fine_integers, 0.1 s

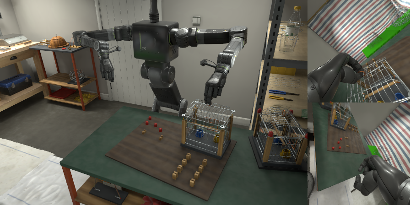R 398 -68 224, 0 0 -100, 61 79 0, 4, tips 17 33 106, 18 61 108, 6 43 74, -10 40 66, -22 39 59. L 440 558 256, 32 0 -95, -95 1 -32, 0, tips 15 -41 124, 24 -50 125, 6 -52 125, -10 -41 61, -21 -40 55. Base. Camera 1352 854 757, -74 -48 -47, -53 85 -4
39812,-6833,22394,10210,29699,69,417,1749,3321,10595,1829,6147,10791,596,4329,7397,-986,4049,6618,-2175,3897,5949,43955,55827,25628,-20317,20488,-3337,0,1513,-4057,12375,2382,-5031,12524,582,-5218,12490,-965,-4094,6108,-2150,-4000,5481,0,0,0

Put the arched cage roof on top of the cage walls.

39778,-6823,22406,10209,29699,69,392,1754,3326,10595,1847,6052,10781,602,4336,7370,-987,4049,6621,-2156,3898,5962,43914,55840,25596,-20408,20398,-3329,0,1505,-4363,12278,2337,-4873,12465,577,-5155,12458,-971,-4104,6104,-2099,-4018,5540,15,26,2
